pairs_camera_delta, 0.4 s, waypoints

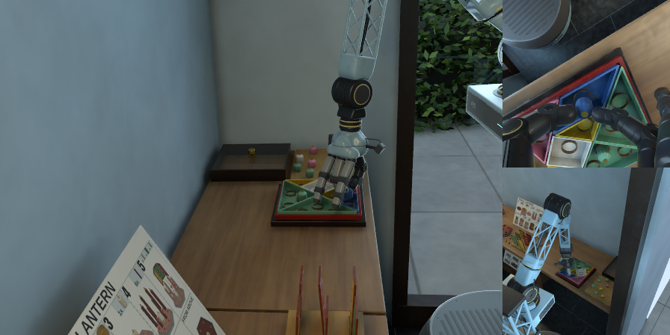R 269 63 1636, 1 95 31, -65 24 -72, 18, tips 0 -24 158, 30 105 171, 0 17 161, -30 105 171. Base. Camera 1551, -6 -93 -37

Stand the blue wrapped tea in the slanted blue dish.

position x=+2 y=+17 z=+8 grip=-15 thumb thumb_x=+0 thumb_y=+4 thumb_z=-1 index index_x=+0 index_y=+0 index_z=+0 middle middle_x=+0 middle_y=-5 middle_z=-2 ring ring_x=+0 ring_y=+0 ring_z=+0 | base forward=+0 left=+0 turn_left=+0.0
